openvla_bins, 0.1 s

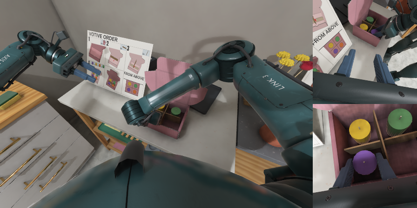R -14 53 559, 25 13 96, 90 33 -28, 46. L -249 -115 488, 82 43 38, -9 75 -65, 40. Base. Head -9 49. Camera 506, 0 -65 -76

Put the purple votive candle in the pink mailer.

128 129 129 128 128 128 93 128 128 128 128 128 128 93 128 128 128 128 128
